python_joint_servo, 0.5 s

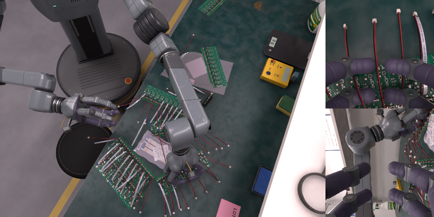R joints 30 41 -39 120 75 -22 161, 686 51 179, 50 87 0, 0 0 -100, 24, tips 22 -22 176, 22 21 176, -22 21 176, -22 -21 176. L joints 79 12 -39 18 -141 67 -89, 953 244 14, 43 1 -90, 3 -100 0, 10, tips 22 14 156, 22 -15 156, -22 -14 155, -22 15 157. Torso joints 439. Camera 1043 114 1006, -36 13 -92, 32 95 1
right.servo_j([0.529, 0.714, -0.686, 2.093, 1.301, -0.388, 2.806])
right.gripper.move(0.024)
right.move_thumb(0.022, -0.022, 0.176)
right.move_index(0.022, 0.021, 0.176)
right.move_middle(-0.022, 0.021, 0.176)
right.move_ring(-0.022, -0.021, 0.176)
left.servo_j([1.375, 0.206, -0.673, 0.318, -2.456, 1.178, -1.546])
left.gripper.move(0.010)
left.move_thumb(0.022, 0.014, 0.156)
left.move_index(0.022, -0.015, 0.156)
left.move_middle(-0.022, -0.014, 0.155)
left.move_ring(-0.022, 0.015, 0.157)
torso.move(0.439)

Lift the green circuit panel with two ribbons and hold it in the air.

right.servo_j([0.532, 0.712, -0.687, 2.090, 1.303, -0.389, 2.804])
right.move_index(0.022, 0.022, 0.176)
right.move_middle(-0.022, 0.022, 0.176)
right.move_ring(-0.022, -0.022, 0.176)
left.servo_j([1.368, 0.203, -0.673, 0.314, -2.457, 1.164, -1.542])
left.gripper.move(0.000)
left.move_thumb(0.022, 0.008, 0.156)
left.move_index(0.022, -0.006, 0.156)
left.move_middle(-0.022, -0.010, 0.156)
left.move_ring(-0.022, 0.007, 0.156)
